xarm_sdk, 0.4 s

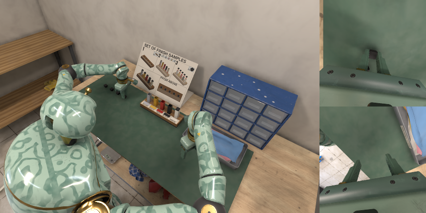R 505 -162 162, -1 0 -100, 100 0 -1, 66. L 458 441 31, 1 -1 -100, -86 -51 0, 20. Base. Camera 137 -433 884, 40 57 -72, 85 -53 5
right.set_servo_cartesian([505.1, -161.9, 161.7, -179.7, -0.1, 89.8])
right.set_gripper_position(512)
left.set_servo_cartesian([458.5, 441.3, 31.3, -179.8, -0.5, -59.5])
left.set_gripper_position(153)
base.move(0.0, 0.0, 0.0)

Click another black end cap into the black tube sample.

right.set_servo_cartesian([505.3, -162.1, 161.6, -179.7, -0.1, 89.8])
left.set_servo_cartesian([459.6, 439.6, 63.5, -179.7, -0.5, -59.7])
left.set_gripper_position(84)
base.move(0.0, -0.1, 0.0)
